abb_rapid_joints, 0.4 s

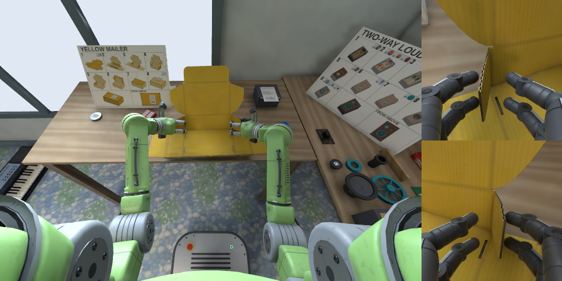R joints 4 -23 53 84 52 -81 91, 600 -121 61, 70 40 -59, 40 -91 -15, 32, tips 18 -24 147, 18 24 146, -18 24 147, -18 -24 147. L joints 7 -26 71 68 54 -91 98, 595 147 61, 60 -37 -70, -32 -92 21, 32, tips 18 24 147, 18 -24 147, -18 -24 146, -18 24 146. Torso joints 611. Base. Head 0 55. Camera 105 0 647, 57 0 -82, 0 -100 0
T_ROB_R: MoveAbsJ [4.2,-23.0,53.2,84.3,52.4,-80.9,90.5], vmax, fine, tool0;
T_ROB_R: g_MoveTo 31.6;
T_ROB_R: Set_thumb [18.0,-23.6,146.6];
T_ROB_R: Set_index [18.4,24.1,146.4];
T_ROB_R: Set_middle [-18.4,23.7,146.6];
T_ROB_R: Set_ring [-18.4,-24.4,147.1];
T_ROB_L: MoveAbsJ [6.8,-26.5,71.3,68.4,54.0,-91.1,98.1], vmax, fine, tool0;
T_ROB_L: g_MoveTo 31.9;
T_ROB_L: Set_thumb [18.2,23.8,146.6];
T_ROB_L: Set_index [18.4,-24.1,146.8];
T_ROB_L: Set_middle [-18.4,-23.8,146.3];
T_ROB_L: Set_ring [-18.4,23.8,146.3];
Set_torso [610.8];
Set_base [0.0,0.0,0.0];
Set_head [0.1,55.1];

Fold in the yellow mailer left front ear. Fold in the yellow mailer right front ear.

T_ROB_R: MoveAbsJ [5.1,-25.0,55.2,86.3,53.7,-83.6,91.8], vmax, fine, tool0;
T_ROB_R: Set_thumb [18.0,-23.1,146.8];
T_ROB_R: Set_index [18.4,24.4,146.5];
T_ROB_R: Set_middle [-18.4,23.5,146.2];
T_ROB_R: Set_ring [-18.4,-24.9,146.8];
T_ROB_L: MoveAbsJ [7.4,-28.0,73.1,69.5,55.0,-93.1,99.1], vmax, fine, tool0;
T_ROB_L: Set_thumb [18.2,24.5,146.0];
T_ROB_L: Set_index [18.4,-23.9,146.9];
T_ROB_L: Set_middle [-18.4,-24.2,145.9];
T_ROB_L: Set_ring [-18.4,24.2,146.4];
